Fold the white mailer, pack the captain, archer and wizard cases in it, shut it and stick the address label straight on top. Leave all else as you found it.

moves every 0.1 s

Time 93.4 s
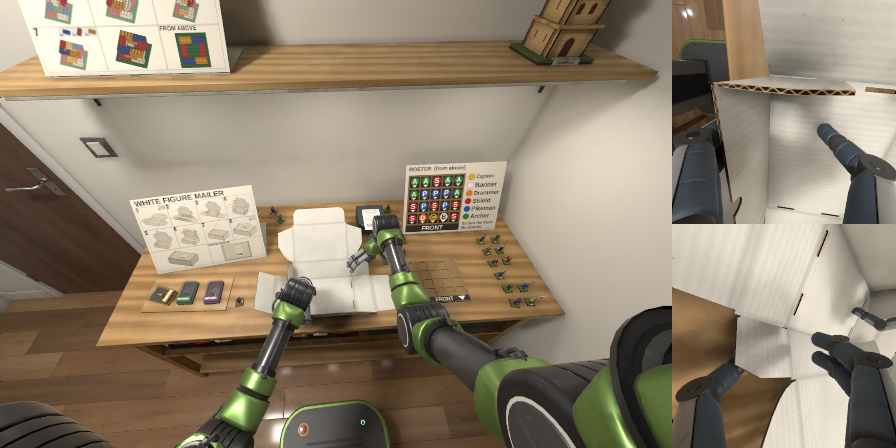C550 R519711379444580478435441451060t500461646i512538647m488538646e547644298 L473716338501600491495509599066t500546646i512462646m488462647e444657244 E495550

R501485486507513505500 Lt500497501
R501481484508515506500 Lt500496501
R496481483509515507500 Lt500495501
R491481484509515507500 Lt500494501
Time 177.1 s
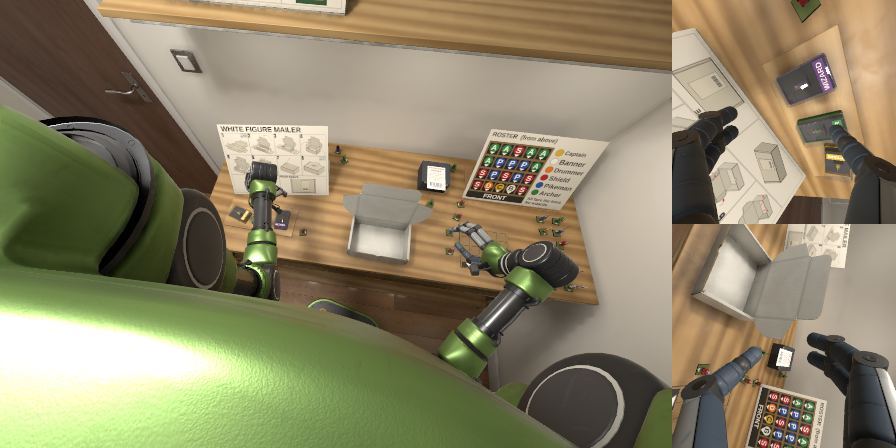C567 R590675315459556572477417551050t500466646i512533646m488533647e551653225 L434721366508595530443529423101t500559646i512442646m488441647e451652277 E522567

L444520494491454490500
L457513493493465493500
L475507495496480496500
hold
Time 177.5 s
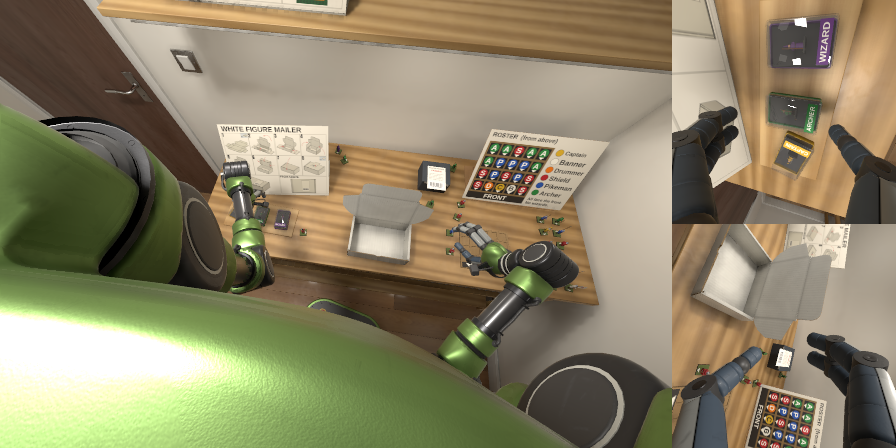C567 R590675315459556572477417551050t500466646i512533646m488533647e551653224 L420726365506597525481525405101t500559646i512442646m488441647e447651286 E522567

hold
hold
hold
L500499499
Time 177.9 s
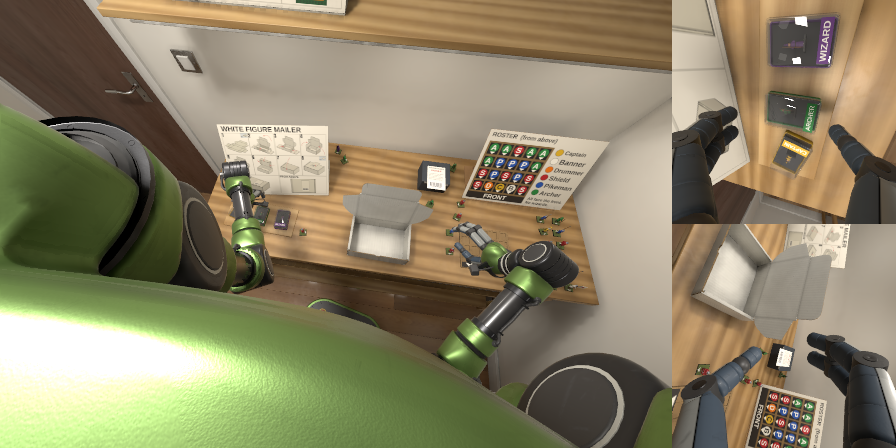C567 R590675315459556572477417551050t500466646i512533646m488533647e551653225 L420726365505597524481525405101t500559646i512442646m488441647e446651287 E522567

L500503500498500501500
L500510501496500501500
L500518502493500501500
L499524502492500501500
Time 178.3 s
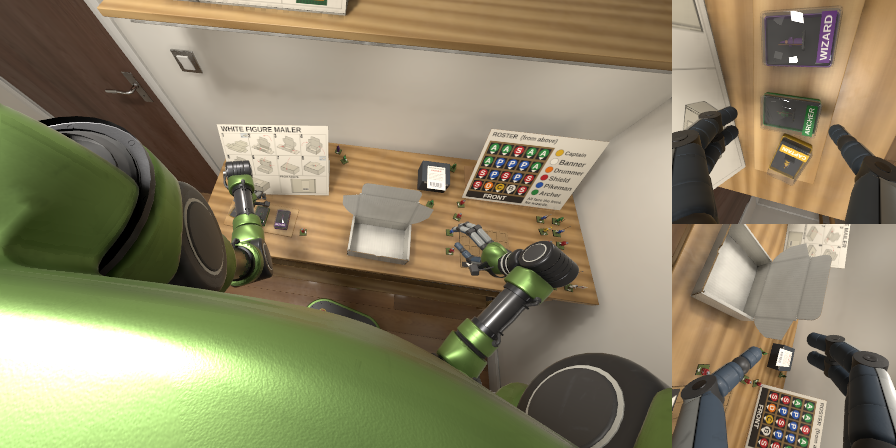C567 R590675315459556572477417551050t500466646i512533646m488533647e551653225 L420731365504598519481519404101t500559646i512442646m488441647e445650291 E522567

L499525501491500502500
L500521501492500502500
L500517500494500502500i500501500m500501500
L500516499496500501500t500491501i500508501m500507501
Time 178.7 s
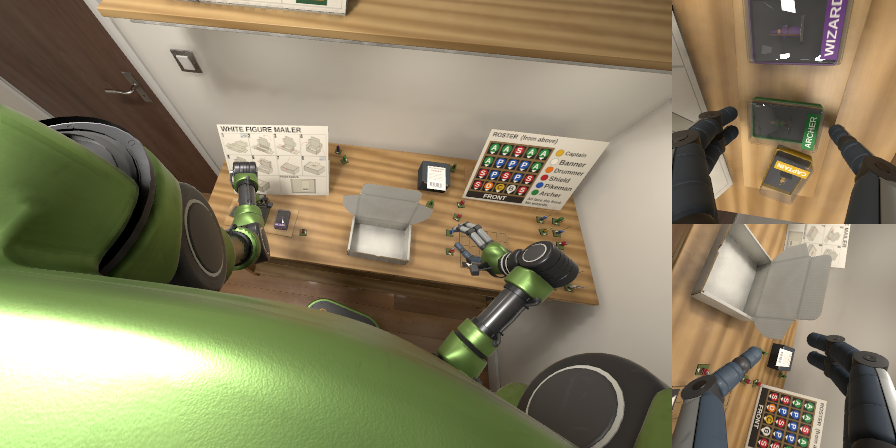C567 R590675315459556572477417551050t500466646i512533646m488533647e551653224 L420739365502600509481509402100t500559646i512442646m488442647e443647300 E522567

L500513499t500497500i500504500m500503500
Lt500490500i500511500m500511500
Lt500497500i500501500m500501500
Lt500487500i500510500m500510500
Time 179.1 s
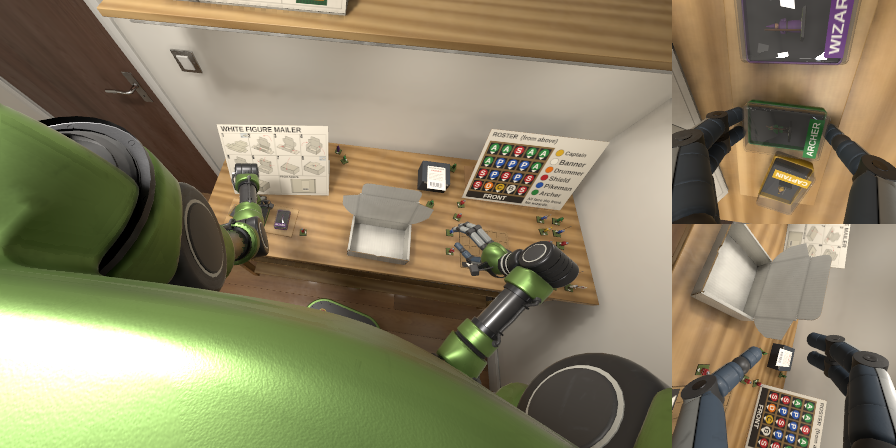C567 R590675315459556572477417551050t500466646i512533646m488533647e551653224 L420741366502600508480508402085t500551646i512450647m488449647e442646304 E522567

Lt500474497i500520499m500519499
Lt500466494i500528497m500527497
hold
Lt500467493i500530496m500529496
Lt500469494m500528497
Lt500470494i500529496m500527497
L500496498t500471495i500527497m500525497
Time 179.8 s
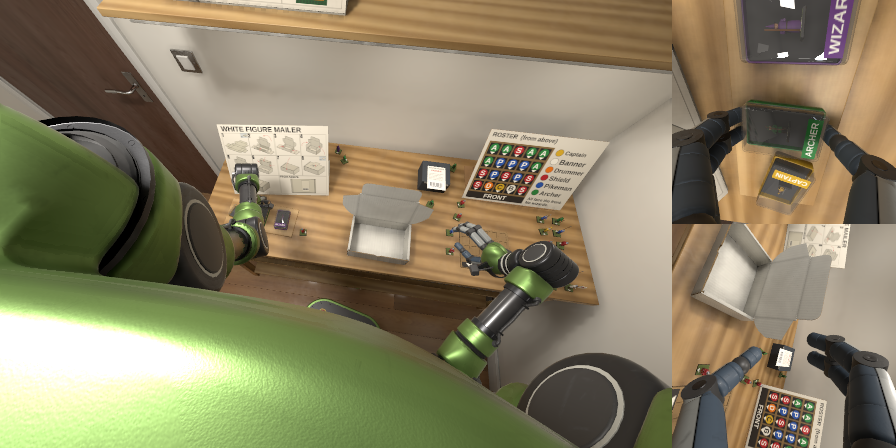C567 R590675315459556572477417551050t500466646i512533646m488533647e551653224 L420741366502600508480508402079t500547645i512451646m488451647e443646304 E522567

L500491499t500472496i500525498m500524498
L500482499503500499500t500474496i500524498m500522498
L500473499508500499500t500475497i500523498
L502464497510501498500m500521498
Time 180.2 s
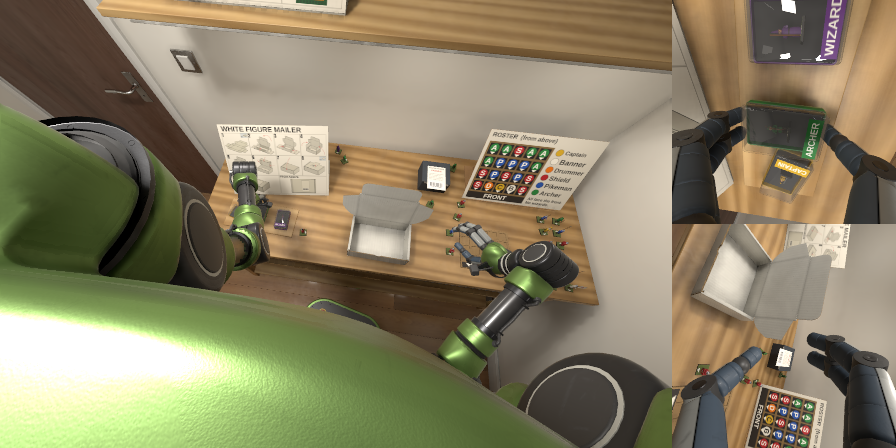C567 R590675315459556572477417551050t500466646i512533646m488533647e551653224 L420736365503599512481512403079t500548645i512452646m488452647e444648298 E522567

L505455496508503499500t500476497i500522498
L516451494506512498500
L533452491507527498500
L551463487507540497500
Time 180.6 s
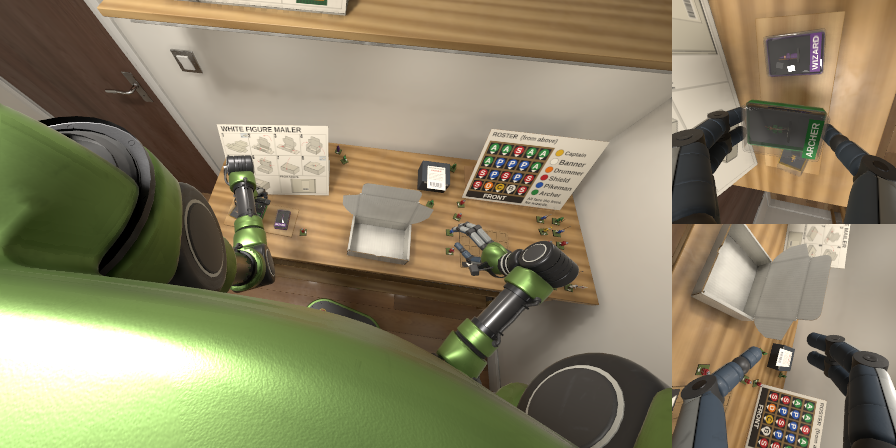C567 R590675315459556572477417551050t500466646i512533646m488533647e551653225 L425720364507598521467522408079t500548645i512452646m488452647e448651286 E522567

L564478484505547496500m500519499
L571490482503550496500i500521499
L573497482503551497500t500476498
L574499482503552497500
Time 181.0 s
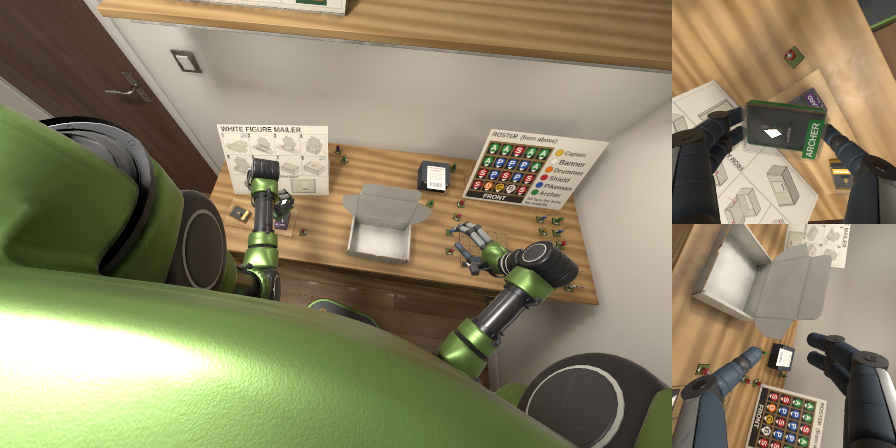C567 R590675315459556572477417551050t500466646i512533646m488533647e551653225 L449714359523596516422528444079t500548645i512452646m488452647e452653273 E522567

L574499482504552498500
L574499482504552498500
L574500482503552499500
L575500483503552500500
